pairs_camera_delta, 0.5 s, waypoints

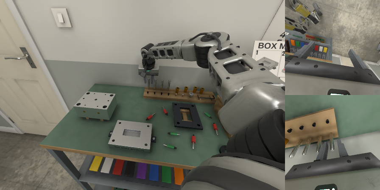R 39 -85 728, 4 60 80, -99 -7 11, 30. L -388 191 109, 0 80 59, -99 -7 9, 110. Base. Head -40 36. Camera 441, 0 -81 -59

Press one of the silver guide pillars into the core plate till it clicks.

R: position x=+0 y=+8 z=+6 rotation rx=+0.1 ry=-0.1 rz=+0.0 | base forward=+0 left=+0 turn_left=+0.0
